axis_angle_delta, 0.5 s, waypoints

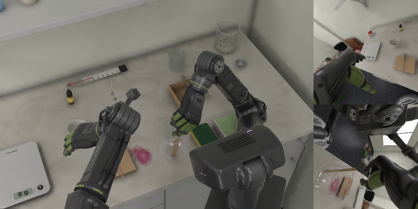R 274 -287 1095, 58 30 -75, -47 88 -2, 13, tips 15 27 124, 15 66 125, 6 44 74, -10 41 66, -21 39 59. L 422 -60 1195, 0 0 -100, -100 0 0, 96, tips 15 12 123, 21 -106 124, 4 -106 125, -13 -107 122, -28 -104 102. Camera 16 501 2148, 25 -61 -75, -93 -37 -1

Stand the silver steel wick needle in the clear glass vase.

right position: 2.5 0.5 0.0; rotation: -0.19 0.61 -0.77 8.2; gripper: 0.8; thumb: 0.0 0.3 0.0; index: 0.0 -0.3 -0.1; middle: 0.0 0.0 0.0; ring: 0.0 -0.1 0.0; little: 0.0 0.0 0.0
left position: 0.0 0.0 0.0; rotation: -0.85 -0.51 -0.14 0.1
